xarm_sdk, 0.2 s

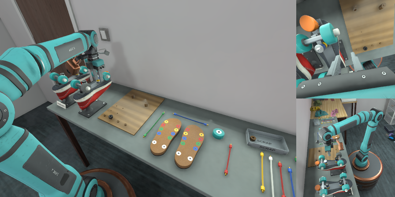R 511 110 1019, 0 0 -100, -24 -97 0, 34. Camera -88 -463 1413, 74 33 -59, 37 -93 -5
arm.set_servo_cartesian([510.9, 109.8, 1019.3, -179.9, 0.3, -13.7])
arm.set_gripper_position(260)

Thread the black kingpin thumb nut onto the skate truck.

arm.set_servo_cartesian([470.3, 65.8, 974.7, -180.1, 0.3, -17.9])
